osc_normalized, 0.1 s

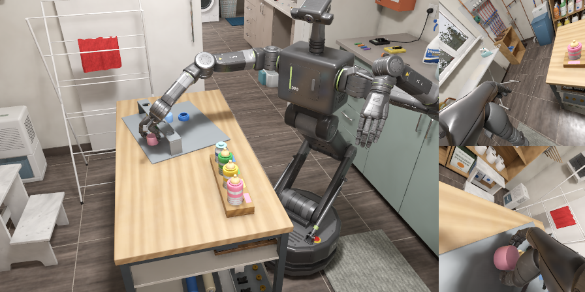R 581 -482 41, -27 -7 -96, 26 -97 0, 60, tips 15 9 124, 24 84 125, 6 84 125, -10 40 66, -22 39 60. L 350 396 317, 0 0 -100, -97 -25 0, 96, tips 15 12 123, 21 -106 124, 4 -106 125, -13 -107 122, -28 -104 102. Base. Camera 1399 759 950, -60 -58 -55, -69 72 -2

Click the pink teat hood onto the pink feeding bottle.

[0.000, 0.000, 0.000, 0.000, 0.000, 0.000, -0.09, 0.000, 0.008, 0.000, 0.000, -0.012, 0.000, 0.000, -0.012, 0.000, 0.000, 0.000, 0.000, 0.000, 0.000, 0.000, 0.000, 0.000, 0.000, 0.000, 0.000, 0.000, -1.00, 0.000, 0.000, 0.000, 0.000, 0.000, 0.000, 0.000, 0.000, 0.000, 0.000, 0.000, 0.000, 0.000, 0.000, 0.000, 0.000, 0.000, 0.000]
